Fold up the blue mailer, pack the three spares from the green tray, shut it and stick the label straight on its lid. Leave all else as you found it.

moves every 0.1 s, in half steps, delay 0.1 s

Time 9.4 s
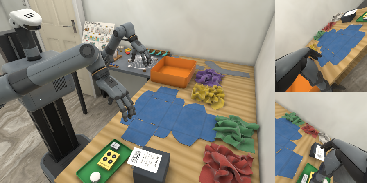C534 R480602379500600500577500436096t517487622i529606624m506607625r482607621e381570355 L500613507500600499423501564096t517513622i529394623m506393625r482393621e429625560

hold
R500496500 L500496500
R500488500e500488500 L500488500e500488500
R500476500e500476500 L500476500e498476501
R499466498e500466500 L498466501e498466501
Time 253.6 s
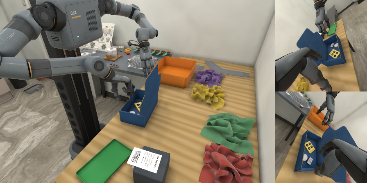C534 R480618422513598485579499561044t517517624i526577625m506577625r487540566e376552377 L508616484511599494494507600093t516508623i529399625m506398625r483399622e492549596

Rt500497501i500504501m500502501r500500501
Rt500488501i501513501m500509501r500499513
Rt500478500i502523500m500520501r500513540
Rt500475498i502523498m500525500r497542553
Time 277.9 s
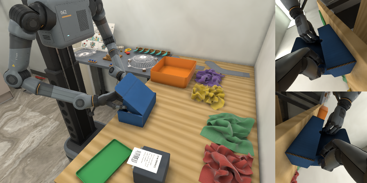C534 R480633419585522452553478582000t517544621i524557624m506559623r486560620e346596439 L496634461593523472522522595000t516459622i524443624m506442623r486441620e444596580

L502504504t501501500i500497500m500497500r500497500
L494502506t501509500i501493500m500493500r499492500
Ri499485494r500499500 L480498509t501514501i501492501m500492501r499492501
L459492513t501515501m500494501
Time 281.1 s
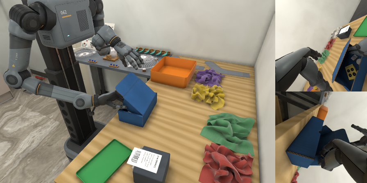C534 R481633420585523452553478582000t517544621i524557624m506559624r486560621e346596439 L488595458537593497439527574096t517513622i529394623m506393625r482393621e437603551

R501506497t500499500i500501500m500501500r500501500 L512512450481472508500e534492466
R500506496t500499500i500501500m500501500r500502500 L515520457481470503500e526494477
Rt500499500i500502500m500502500r500502500 L518524458480470502500e524494478
R501504497t501499500i500503500m500503500r500502500 L518524458480470502500e523492476
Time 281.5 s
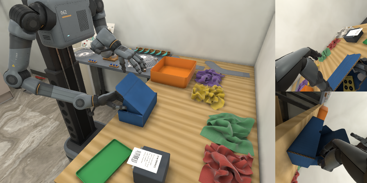C534 R480634419585523452553478582001t517541622i525558624m506560624r486562621e346596438 L490597446531595492423529557096t517513622i529394623m506393625r482393621e446602542

R501504497t501493500i501506500m500506500r500505500 L517522464482472501500e522490474
Rt500486501i501508500m500507500r499507500 L511516478488482500500e515494485
Rt500484501r500505500 Lt503495502
Rt500486501r500501500
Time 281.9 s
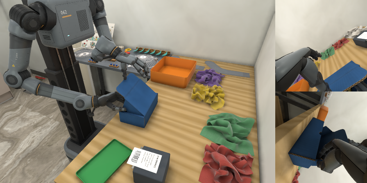C534 R480634419584524452553478582014t517534622i525564624m506566624r486567621e346595438 L492601439531594487413534537096t515517620i529394623m506393625r482393621e450600537

Rt500493501 Lt503494502
Rt500500501 L500502500t503495502
Rt500504500 Lt502495502
Ri500501501
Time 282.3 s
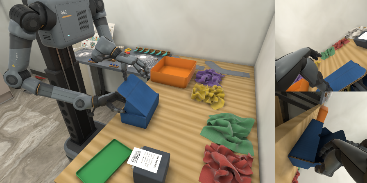C534 R480634419584524452553478582030t517522624i525567624m506568624r486568621e346595438 L492601438531594487413534537096t517513622i529394623m506393625r482393621e450600537

R497500499
R489498504
R478496510
R460492519
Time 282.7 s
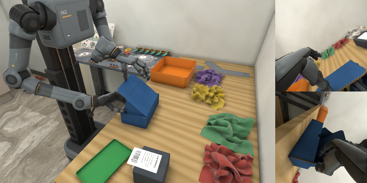C534 R479634419584524452553478582027t517525623i525568625m506568624r486568621e345595438 L492602438531594487413534537096t517512622i529394623m506393625r482393621e450600537

R445488528
R438486532
R439484526t500497500i500503499m500503500r500503500 Lt501498501
R443486495t500492500i501507499m500508500r499508500
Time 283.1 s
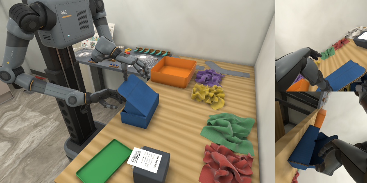C534 R468632424584524452553478582027t517525623i525568625m506568624r486568621e335591444 L492602438531594487413534537096t517512622i529394623m506393625r482393621e450600537

R446488459i501507500 L502502499
R447490431
R450490416501500502500 Lt500499500
R469490419500498509500t500494500i501506500m500506500r499506500
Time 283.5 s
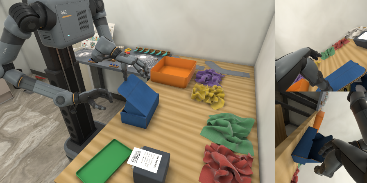C534 R456629418584524452553478582041t517518623i526575625m506576624r485575621e326583442 L492602438531594487413534537096t518512622i529394623m506393625r482393621e450600537

R494490430501496515500t500489500i501511500m500511500r499511500
R520492446504494525500t500484500i502516500m500515500r499515500
R539494458507494533500t500484500i502516500m500516500r499516500
R545492462506494536500
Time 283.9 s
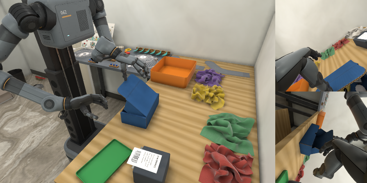C534 R453627403583534455552482583061t517508624i527586625m506586624r484586621e325575425 L492602438531594487413534537096t517513622i529394623m506393625r482393621e450600537

R546492463506492536500t500494500
R548492462506492536500
R548492462506492536500t500497500i500502500m500502500r500503500
R545494469506494531500t500493499i501507499m500508500r499508500
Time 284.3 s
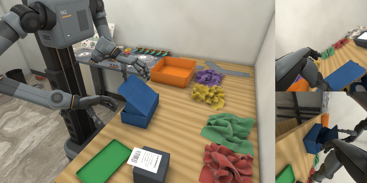C534 R463627395573557462551493586083t517497624i528596625m506597624r483596621e338561399 L492602438531594487413534537096t517513622i529394623m506393625r482393621e450600537

R543496474506496528500t500491498i501509498m500510500r499510500
R543498483510496526500e592442452 Lt500497501
R547500486512498526500t500496499i500504499e588456466 Lt500496501
R551502493513498525500e595468473
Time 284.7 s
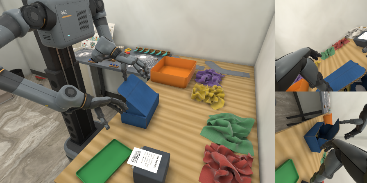C534 R472626390560573467549499587096t517489622i529605623m506606624r482606621e358545384 L492602438531594487413534537096t517513621i529394623m506393625r482393621e450600537

R561504494515498528500e603470480 Lt500495501
R569506497517500532500
R575506496518500533500
R576506497518500533500 Lt501497500
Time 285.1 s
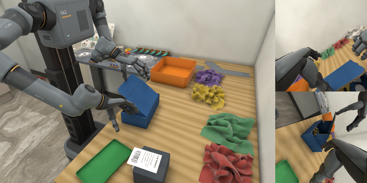C534 R484628388544587476548500588096t517487622i529606623m506607624r482607621e380539379 L492602438531594487413534537096t517511622i529394623m506393625r482393621e450601537

R574506498518500533500 Lt501498500
R572508499517500532500
R568508515515502528500
R562512539513502525500
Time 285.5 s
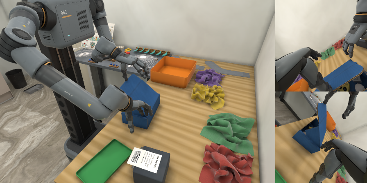C534 R499630388521597489548500588096t517487622i529606623m506607624r482607621e406540384 L492602438531594487413534537096t517509622i529394623m506393625r482393621e450600537

R555516563509500520500
R549520582507500517500
R548520592508500514500 Lt501499500
R546522593508500514500
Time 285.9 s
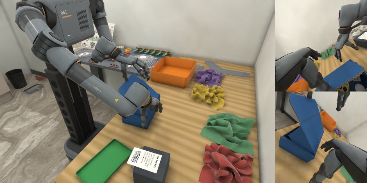C534 R511633401504600498548500588096t517487622i529606623m506607624r482607621e425546396 L492602438531594487413534537096t517509622i529394623m506393625r482393621e450600537

R536524583507500512500
R521526568505500509500
R501528547503502505500
R480530527
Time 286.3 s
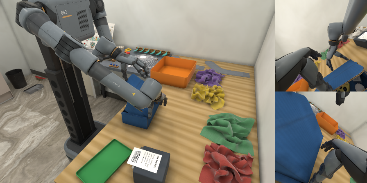C534 R518639420495600503548500588096t517487622i529606623m506607624r482607621e435554409 L493602438531594487413534537096t518509622i529394623m506393625r482393621e450600537

R468526517 Lt501498501
R463518516t504501501
R470514512t506501501
R481512508501496502500
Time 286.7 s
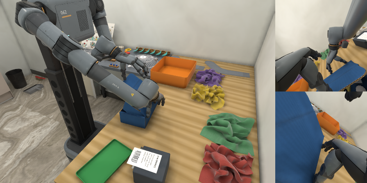C534 R515641423495600503550500587096t513486621i529607623m506607624r482607621e432553406 L492601439530594487413533537096t516517620i529394623m506393625r482393621e450600537

Rt508501501
Ri500498500 Lt503490503
Rt509502501
hold
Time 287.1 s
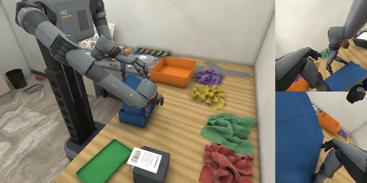C534 R514641424495600503550500587096t514486621i529607623m506607624r482607621e432552405 L492601439529595487413532537096t516518620i529394623m506393625r482393621e450600536

Rt509502501i499494502
Rt510502501i499492503
Ri499490503
R487512505t510503501i499490503
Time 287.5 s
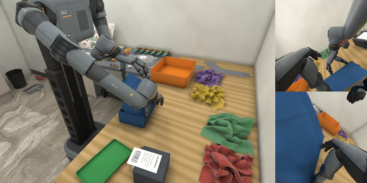C534 R514641424495600503549500587096t515486621i529605623m506607624r482607621e432552405 L492601439529595487413532537096t516518620i529394623m506393625r482393621e450600536

Rt510504502i499490503 Lt504490503
Rt510505502i499489503
hold
Rt509506502i499490502
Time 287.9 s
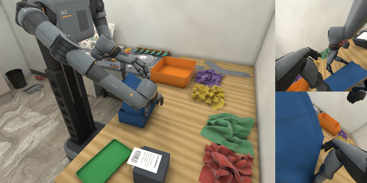C534 R514641424495600504549499587096t516485621i529602625m506607624r482607621e432552405 L492601439529595487413532538096t516518620i529394623m506393625r482393621e450600536

Rt509507502 Lt504490502
Rt509508502
Rt509508502
Rt509507502i499492502 Lt504490503
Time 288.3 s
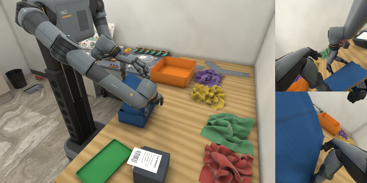C534 R514642424495600503549500587096t517487621i528599625m506607624r482607621e432552405 L491601439529595488413531538096t516518619i529394623m506393625r482393621e450600536

Rt509505501i499491502 Lt504489503
Rt509503500 Lt504489504
Rt508502500i499492501
hold
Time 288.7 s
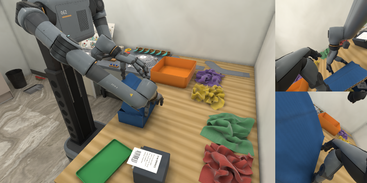C534 R514642424495600503549500587096t518490622i528598626m506607624r482607621e432552405 L491601439529595488413531538096t516519619i529394623m506393625r482393621e450600536

Rt507502501i499495501 Lt505486504
hold
hold
Ri500496501 Lt505487504
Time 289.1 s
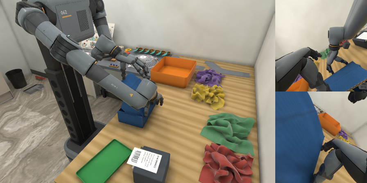C534 R514642424495600503549500587096t518489622i528596626m506607624r482607621e432552405 L491601439529595487413532538096t516519619i529394623m506393625r482393621e450600536

Ri500497500
Rt507502500i500498500
hold
Rt506502500i500497501
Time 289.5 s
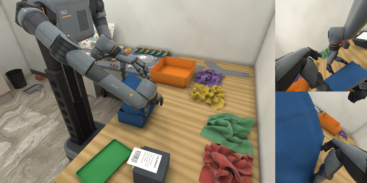C534 R514642424495600503549500587096t518489622i528596626m506607624r482607621e432552405 L491601439529595488413531538096t516518620i529394623m506393625r482393621e450600536

Rt506503501
Ri500497501 Lt505488503
Ri500499500
Lt504488503
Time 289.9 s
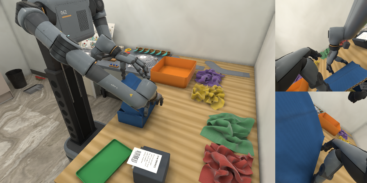C534 R514642424495600503549500587096t518489621i528596626m506607624r482607621e432552405 L491601439529595488413531538096t516518620i529394623m506393625r482393621e450600536

Ri500500499 Lt504489503
Rt505503501
Ri500499500
Ri500498501 Lt504490503
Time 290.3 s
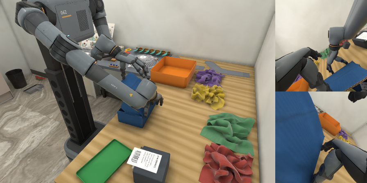C534 R514642424495600503549500587096t518489622i528596625m506607624r482607621e432552405 L491600439529595488413531538096t517518620i529394623m506393625r482393621e450600536

hold
Ri500497501
Ri500498501
Ri500499500
Ri500500499 Lt504490502
Ri500501499
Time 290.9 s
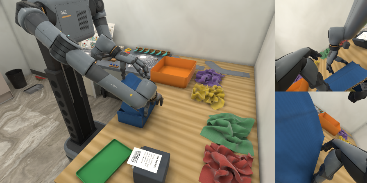C534 R514642424495600503549500587096t518489622i528597626m506607624r482607621e432552405 L491601439529595488413531538096t517518620i529394623m506393625r482393621e450600536

Rt504503500i500500501
Ri500498501
Rt504502501i500498501 Lt504489503
Ri500500499 Lt504488504
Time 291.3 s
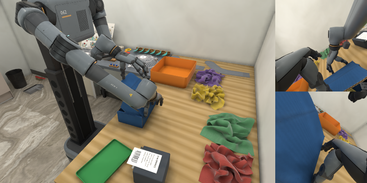C534 R513642424495600503549500587095t518491622i528597626m506607624r482607621e432552405 L491600439529595488413531538096t517518619i529394623m506393625r482393621e450600536

Ri500501499
Ri500502499
hold
Lt504486504
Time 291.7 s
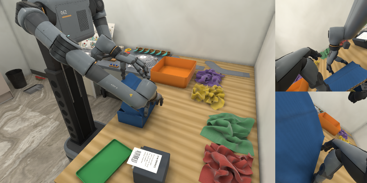C534 R513642424495600503549500587095t518490622i528597625m506607624r482607621e432552405 L492601439529595488413531538096t516520619i529394623m506393625r482393621e450600536

Rt504501500i500501500 Lt504486504
hold
Rt504501500i500500501
Rt504502500
Rt504502501i500499500
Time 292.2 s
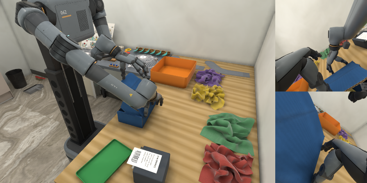C534 R513642424495600503549500587095t518490622i528597626m506607624r482607621e432552405 L491601439529595488413531538096t516518620i529394623m506393625r482393621e450600536

Ri500500499 L508512498497498495500
R493510504i500502499 L502520499501500502500e515498507
R493512504501496502500 L495530498503500510500e525494509
R493512504502496504500 L494540501505500513500t503490502e528494510
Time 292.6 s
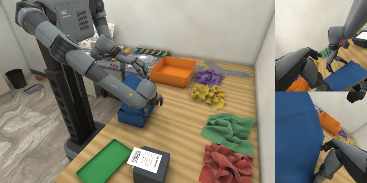C534 R513642424495600503549500587095t517490622i528597626m506607624r482607621e432553405 L490601439526596488412529538096t516516620i529394623m506393625r482393621e450600536

R493512504 L492546502506500515500t504492502e527494512
Rt503501500i500501500 L493550504506498515500t504493502e526494513
L495554503505498513500t504494501e526492513
L497556504505498513500e526494513
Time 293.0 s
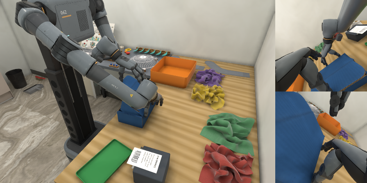C534 R513642424494600504548500588095t518491622i528598626m506607624r482607621e432553406 L487610440513599494410514540096t516515621i529394623m506393625r482393621e456599537

R495510503498498501500i500502499 L497556504506498515500e525492512
L497558504506498515500t504491503e525490509
L499554503507498512500t504490503e523492508
Ri500500501 L504534500504498507500t503490503e514496504
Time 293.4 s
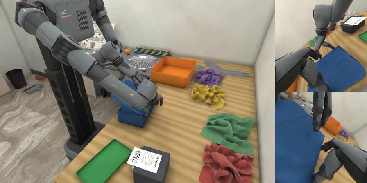C534 R514642424494600503548500588095t518491622i528598625m506607624r482607621e432553406 L484621441500600500409500541096t517517620i529394623m506393625r482393621e461597539

Ri500499501
R492508502t502501500i500499500
Ri500500499 Lt502489503
Ri500503498
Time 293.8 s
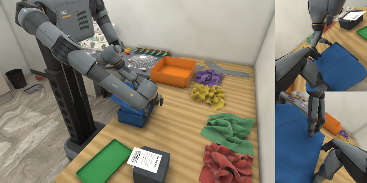C534 R514642424493600503548500588096t518490622i528598626m506607624r482607621e433553406 L483625442495600502409495541096t518518620i529394623m506393625r482393621e462597540

Ri501505498 Lt501489503
Ri501507497
Ri501508497 Lt501489503
Ri501509496 Lt501489503
Ri501509496
Ri501510496 Lt500489503
Ri501510496
Ri501511495
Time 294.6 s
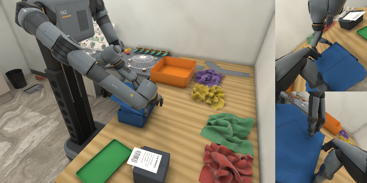C534 R513643424493600503548501588096t518492622i529602625m506607624r482607621e432553406 L483625442495600502409495541096t517518620i529394623m506393625r482393621e462597540

hold
Ri501511495 Lt501490502
Ri501506497 Lt500497500
Rt500499500i500501500
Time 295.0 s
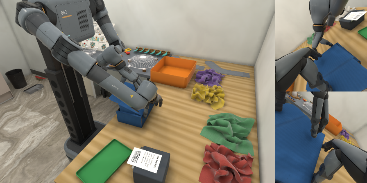C534 R513644424493600503547501588096t519492622i529609622m506607624r482607621e432553406 L484625441496600502408496540096t517509622i529394623m506393625r482393621e463597540

Rt499500500i500498501
Ri500497501
hold
Rt499496500
Rt498495500
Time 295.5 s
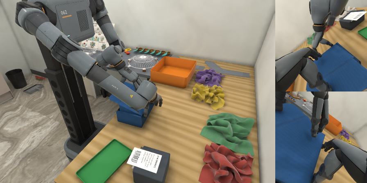C534 R513644424493600503547501588096t519492622i529606623m506607624r482607621e432553406 L484625441496600502408496540096t517509622i529394623m506393625r482393621e463597540

Lt501500500
hold
hold
hold
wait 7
